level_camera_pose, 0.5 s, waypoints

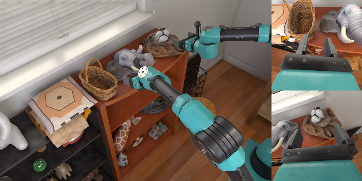R 233 744 1050, -52 24 82, 85 1 53, 94. L -57 781 790, -70 42 58, 70 22 68, 48. Camera 1257, -3 74 67, 100 4 0
R558686512448524582585501553094 L486695447430542558570522568048

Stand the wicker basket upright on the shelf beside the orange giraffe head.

L475691450432540562568500573048
